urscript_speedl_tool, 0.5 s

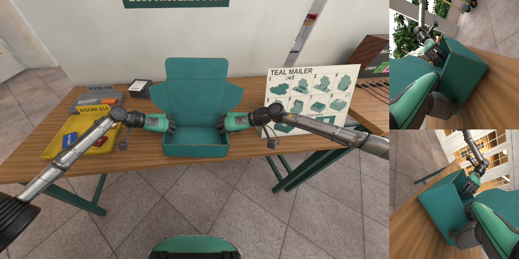R 130 451 407, -23 87 44, -97 -19 -14, 3, tips 16 41 122, 25 59 125, 3 58 125, -13 59 121, -28 61 109. L -122 459 410, 18 87 47, -98 15 10, 4, tips 13 -40 122, 21 -59 125, 4 -60 125, -13 -60 122, -28 -63 109. Base. Head 0 39. Camera 1280, 0 73 68, 100 0 0

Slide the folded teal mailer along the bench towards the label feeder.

speedl(in_tool([0.000, 0.000, 0.000, 0.00, 0.00, 0.00]), a=5) # right
rq_move(255) # right
set_thumb([0.000, 0.000, 0.000]) # right
set_index([0.000, 0.000, 0.000]) # right
set_middle([0.000, 0.000, 0.000]) # right
set_ring([0.000, 0.000, 0.000]) # right
set_little([0.000, 0.000, 0.000]) # right
speedl(in_tool([0.000, 0.000, 0.000, 0.00, 0.00, 0.00]), a=5) # left
rq_move(255) # left
set_thumb([-0.002, 0.000, 0.001]) # left
set_index([0.000, -0.002, 0.001]) # left
set_middle([0.000, 0.000, 0.000]) # left
set_ring([0.001, 0.003, -0.002]) # left
set_little([0.000, 0.000, 0.000]) # left
set_base([0.103, 0.031, 0.080])
set_head([0.00, 0.00])
